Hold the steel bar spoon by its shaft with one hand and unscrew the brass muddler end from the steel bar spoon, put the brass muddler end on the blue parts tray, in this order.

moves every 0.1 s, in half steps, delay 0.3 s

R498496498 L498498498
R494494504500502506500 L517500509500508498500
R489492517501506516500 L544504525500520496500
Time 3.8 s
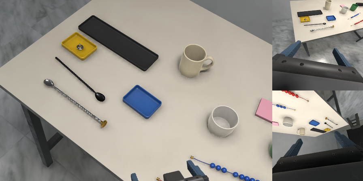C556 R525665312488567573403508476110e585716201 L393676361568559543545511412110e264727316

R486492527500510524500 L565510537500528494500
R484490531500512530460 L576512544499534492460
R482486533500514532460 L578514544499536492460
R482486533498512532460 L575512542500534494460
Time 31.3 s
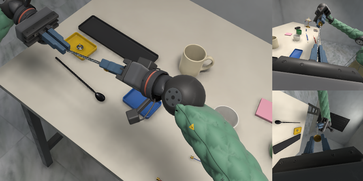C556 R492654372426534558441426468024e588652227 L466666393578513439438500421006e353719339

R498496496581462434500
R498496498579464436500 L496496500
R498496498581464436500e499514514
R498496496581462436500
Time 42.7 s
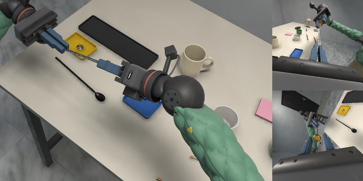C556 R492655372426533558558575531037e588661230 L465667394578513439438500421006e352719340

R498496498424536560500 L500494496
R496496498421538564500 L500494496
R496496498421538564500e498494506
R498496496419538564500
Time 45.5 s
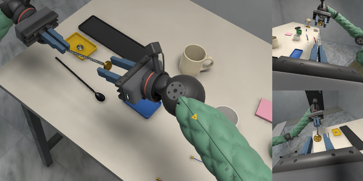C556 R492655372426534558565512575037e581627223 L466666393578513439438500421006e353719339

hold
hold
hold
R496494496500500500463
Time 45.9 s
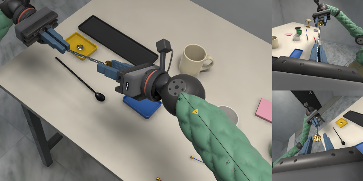C556 R492655372426534558568542561037e579621223 L465666393578513439438500421006e353719340

hold
hold
hold
R498498496511496491500
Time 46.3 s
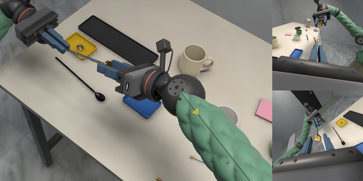C556 R492654372426534558567542561035e578621223 L465666393578513439438500421006e353719340

R498498496542480467500
R498496498568468445500e524566520
R498496498579462438500
R498498496581462438500
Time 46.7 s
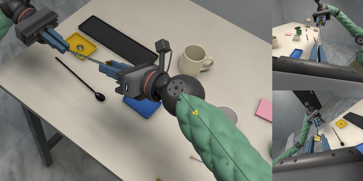C556 R492655372426534558568533566024e579621222 L465666393578513439438500421006e353719340

R498496496581462438500
R496496496581462436500
R496496496581462436500
R496498496581462436500
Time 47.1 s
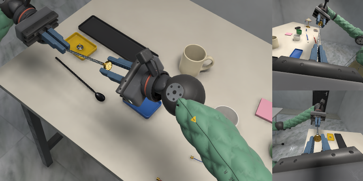C556 R492655372426534559545460580024e584635224 L466666393578513439438500421006e353719340

R498498496581462434500
R498498496579462436500
R496496496581462434500
R496498496579462434500
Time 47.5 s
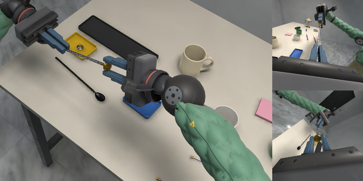C556 R492654372426534559494410543024e586645226 L465666393578513439438500421006e353719340

R496498496581462434500e501522518
R498498498581462434500 L498496498
R498498498579462436500
R498496498579462436500 L496496498
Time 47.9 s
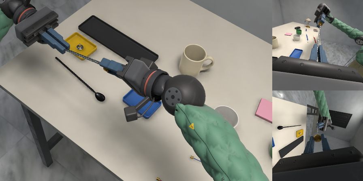C556 R492654372426534558446419479024e587650227 L465666393578513439438500421006e353719340

R496496496579464436500
R498496496581464436500 L496496498
R500496496581462436500
R500496498581462436500e501516512
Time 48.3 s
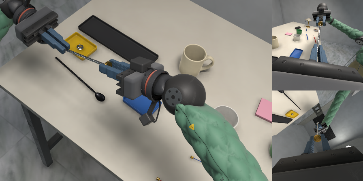C556 R492654372426534558433471432024e588654228 L465667393578513439438500421006e353719340

R498498498579464438500 L496496500
R498498496579462436500
R498496496583462433500 L494496498
R498496496579462436500
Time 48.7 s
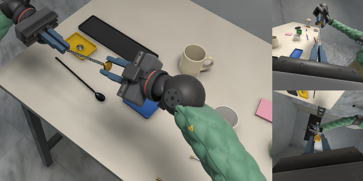C556 R492654372426534558459546421024e588657229 L465667393578513439439500421006e353719340

R498496496579462436500
R500496496581462434500
R500496496581462434500e499514514 L496496500
R500496496570468443500 L494496500
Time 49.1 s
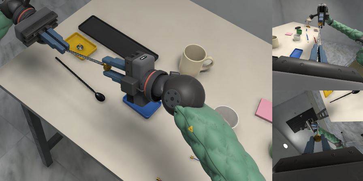C556 R492655372426534558518593469024e588659229 L465667393578513439439500421006e352719340

R500496496542482467500
R500494496513494489500
hold
hold
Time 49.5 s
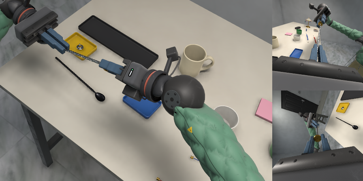C556 R492655372426534558557577528024e588661230 L465667393578513439438500421006e353719340

R498496498500500500500
hold
R498496496
hold
R500496496500500500513
hold
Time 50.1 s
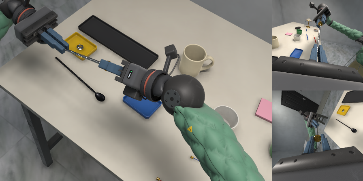C556 R492655373426534558558575531024e588661230 L465667393578513439439500421006e352719340

hold
hold
R496496498494504504500
R498496498468514523500 L500496496
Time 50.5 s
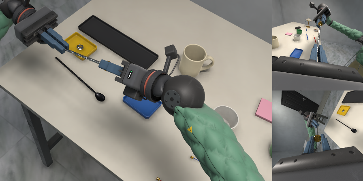C556 R492655372426534558558575531029e588661230 L465667393578513439439500421006e352719340

R498494496443526542500
R498494496428534556500 L502494496
R498496496421538562500 L502494494
R498496498419538564500
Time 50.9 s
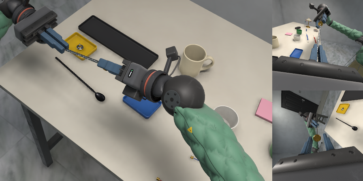C556 R492655372426534558556579526037e588661230 L465667394578513439438500421006e352719340

R498496498421536564500e499496508
R498496498421538564500
R498498496419538562500
R496494496421536562500
